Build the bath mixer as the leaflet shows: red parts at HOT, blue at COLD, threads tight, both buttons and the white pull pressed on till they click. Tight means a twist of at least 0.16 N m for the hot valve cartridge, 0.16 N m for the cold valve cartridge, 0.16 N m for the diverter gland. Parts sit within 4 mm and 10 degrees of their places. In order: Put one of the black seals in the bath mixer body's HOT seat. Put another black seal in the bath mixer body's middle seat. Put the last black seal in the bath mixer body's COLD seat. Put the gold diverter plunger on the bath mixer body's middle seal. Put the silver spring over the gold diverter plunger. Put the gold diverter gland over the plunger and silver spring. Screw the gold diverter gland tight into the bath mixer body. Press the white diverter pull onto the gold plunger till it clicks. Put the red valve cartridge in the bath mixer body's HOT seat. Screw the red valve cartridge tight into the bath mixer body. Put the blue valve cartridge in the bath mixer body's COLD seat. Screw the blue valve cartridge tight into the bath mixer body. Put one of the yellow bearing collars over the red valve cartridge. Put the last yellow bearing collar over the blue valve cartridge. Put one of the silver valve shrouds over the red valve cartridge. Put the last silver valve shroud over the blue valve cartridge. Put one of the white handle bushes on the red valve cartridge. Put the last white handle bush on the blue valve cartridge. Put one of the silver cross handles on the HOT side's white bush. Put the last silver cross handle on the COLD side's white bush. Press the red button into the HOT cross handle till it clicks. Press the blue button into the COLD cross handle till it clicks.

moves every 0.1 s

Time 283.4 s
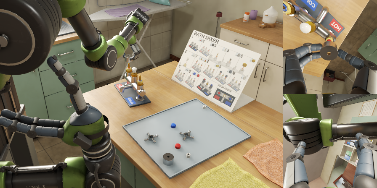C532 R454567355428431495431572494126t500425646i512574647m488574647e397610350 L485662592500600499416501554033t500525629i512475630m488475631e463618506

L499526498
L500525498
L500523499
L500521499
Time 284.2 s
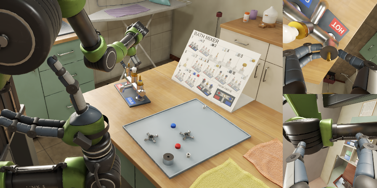C532 R454567355428431495431572494126t500425646i512574647m488574647e397610350 L485677592501600499416501554033t500525629i512475630m488475631e462619505

Lm500505498
L500499499
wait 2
Lt500497499i500502499m500502499
Lt500499500i500501500m500501500
Lt500502500i500498500m500498500
Lt500503500i500497500m500497500
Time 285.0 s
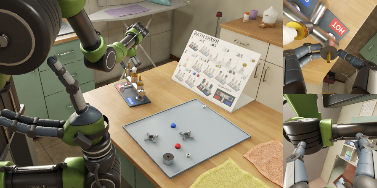C532 R454567355428431495431572494126t500425646i512574647m488574647e397610350 L485677592501600499416501554035t500526630i512474631m488474631e462619505

Lt500504500i500496500m500496500
Lt500506500i500495500m500495500
hold
Li500498500m500498500
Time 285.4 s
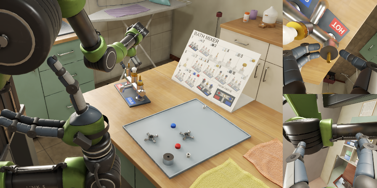C532 R454567355428431495431572494126t500425646i512574647m488574647e397610350 L485677592501600499416501554045t500532630i512469631m488469631e462619505

Lt500501500
hold
L499495499
L499487499
L500473498
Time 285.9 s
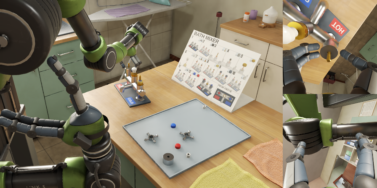C532 R454567355428431495431572494126t500425646i512574647m488574647e397610350 L485676592501600499416501554047t500533629i512469631m488469631e462619505

L501459496
L503454487500502500500
L506460474500505500500
L510474459500509500500
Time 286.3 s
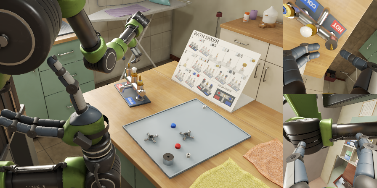C532 R454567355428431495431572494126t500425646i512574647m488574647e397610350 L486662589501600500417501556047t500533629i512469631m488469631e462620503

L514490447500512500500
L516500440500515500500
L517506437500515500500
L518507436499515500500
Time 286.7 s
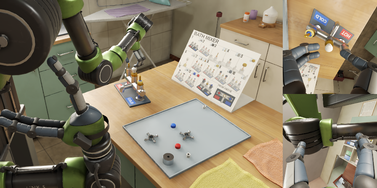C532 R454567355428431495431572494126t500425646i512574647m488574647e397610350 L492660570501600500427500568047t500533629i512469631m488469631e458626488

L518508436499515500500
L518508436499515500500
L517508436500515500500
L517507436500515500500
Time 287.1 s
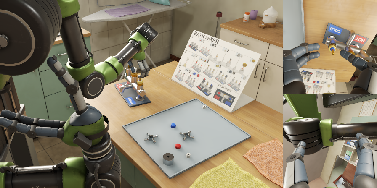C532 R454567355428431495431572494126t500425646i512574647m488574647e397610350 L498663549500600500440500580047t500533629i512469631m488469631e452630474

L517507436500515500500
L517508436499515500500
L518508436499515500500
L518508437499515500500
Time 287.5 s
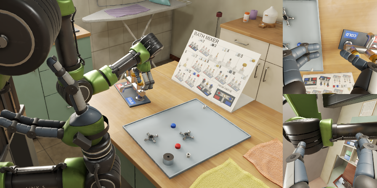C532 R454567355428431495431572494126t500425646i512574647m488574647e397610350 L504666527500600501456499590047t500533629i512469631m488469631e443631464

L518508437499515499500
L518508437499515499500
L518508436499515499500
L518508436499514500500
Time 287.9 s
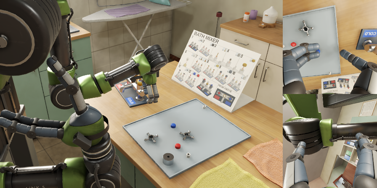C532 R454567355428431495431572494126t500425646i512574647m488574647e397610350 L511668505500600501472499596047t500533629i512469631m488469631e435630462

L518508436499514500500
L519508437499515500500
L519508437499515500500
L519508436499515500500
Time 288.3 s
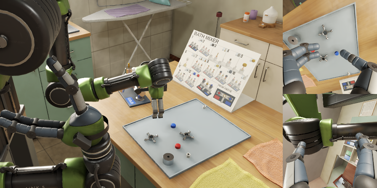C532 R454567355428431495431572494126t500425646i512574647m488574647e397610350 L517671484500600501489499599047t500533629i512469631m488469631e434630464

L519508436499515500500
L519508436499515500500
L519508436498515499500
L517512441498514500500
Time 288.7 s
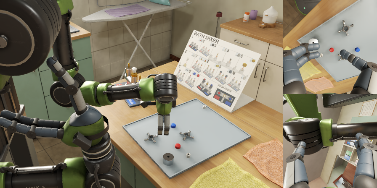C532 R454567355428431495431572494126t500425646i512574647m488574647e397610350 L523674462500600501507499600047t500533629i512469631m488469631e440631465

L515518450499512500500
L511523464499508500500
L507526479
L503523491
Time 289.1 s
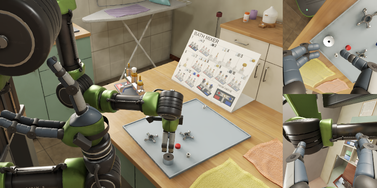C532 R455567355428431495431572494126t500425646i512574647m488574647e397610350 L528681448500600501518499598047t500533629i512469631m488469631e445631463

L501515498
hold
hold
hold
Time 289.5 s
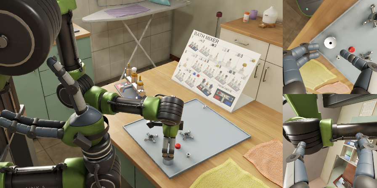C532 R454567355428431495431572494126t500425646i512574647m488574647e397610350 L528685447500600500518500598047t500533629i512469631m488469631e445631463

hold
hold
hold
L499500501
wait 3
L500508501500501500500
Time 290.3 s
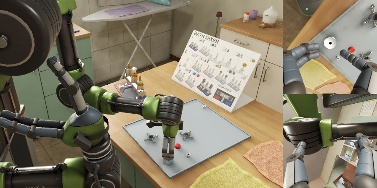C532 R454567355428431495431572494126t500425646i512574647m488574647e397610350 L528685447500600500518500598047t500533629i512469631m488469631e445631463

L499517501
L499528501
L499533501
L500530501
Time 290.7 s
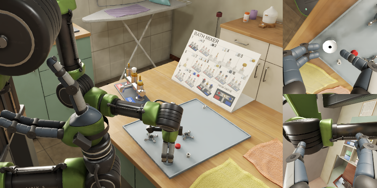C532 R454567355428431495431572494126t500425646i512574647m488574647e397610350 L528693448500600500519500598047t500533629i512469631m488469631e445631463

L500522501
L499512500
L499505500
hold
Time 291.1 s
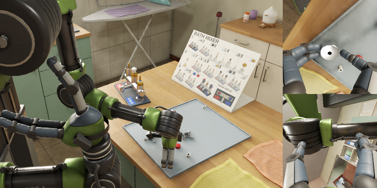C532 R454567355428431495431572494126t500425646i512574647m488574647e397610350 L528699448500600500519500598047t500533629i512469631m488469631e446631463

hold
Lt500496500i500504500m500504500
Lt500495500i500505500m500505500
Lt500495500i500505500m500505500
Lt500495500i500505500m500505500
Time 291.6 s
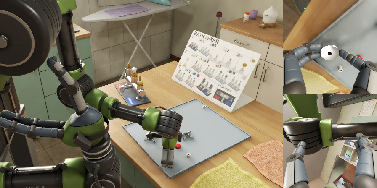C532 R454567355428431495431572494126t500425646i512574647m488574647e397610350 L528699448500600500519500598037t500528630i512473630m488473631e446631463

Lt500495500i500505500m500505500
Lt500501500i500500501m500505500
Lt500499499i500501499m500501499
Lt500496498i500503499m500502499
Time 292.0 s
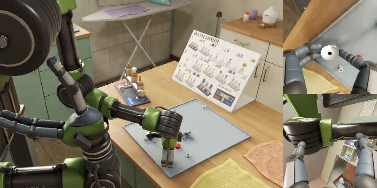C532 R454567355428431495431572494126t500425646i512574647m488574647e397610350 L528699448500600500519500598035t500528630i512475631m488476631e446631463

Lt500493497i500504498m500502498
Lt500495498i500503499m500502499
Lm500503499
hold
Li500504499
L500497500
L500494500t500495499
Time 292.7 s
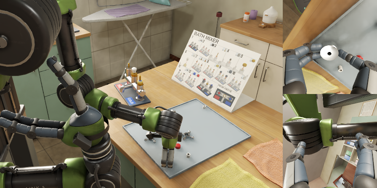C532 R454567355428431495431572494126t500425646i512574647m488574647e397610350 L528699448500600500519500598033t500526629i512475631m488476631e446631463

L499487500
L499479502
L497468510t500495498i500504498
L495460521
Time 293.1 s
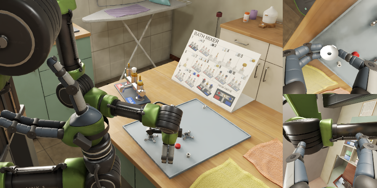C532 R454567355428431495431572494126t500425646i512574647m488574647e397610350 L528692449500600500519500598033t500526629i512475631m488476631e445631464

L490462537m500504498
L487468550i500505498
L485475559
L485478562
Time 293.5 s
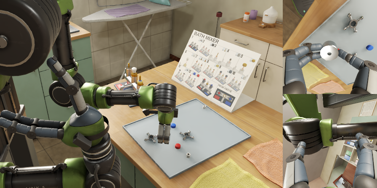C532 R454567355428431495431572494126t500425646i512574647m488574647e397610350 L524680463500600499519501598033t500526629i512475630m488476630e437630466

L484479563
L485479562
L485479562
L485480562
